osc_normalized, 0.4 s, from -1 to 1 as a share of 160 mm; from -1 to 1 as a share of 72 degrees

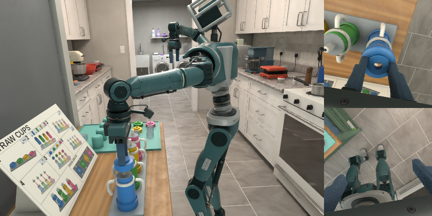R 317 -156 371, 0 0 -100, 0 -100 0, 110. L 148 778 180, 1 0 -100, -40 92 -1, 34. Base. Camera -205 1281 522, 38 -87 -30, -92 -39 -3

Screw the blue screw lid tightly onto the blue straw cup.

[0.000, 0.000, 0.000, 0.000, 0.000, 0.000, -1.00, -0.003, 0.008, -0.013, 0.000, 0.000, 0.000, 0.66, 0.000, 0.000, 0.000]
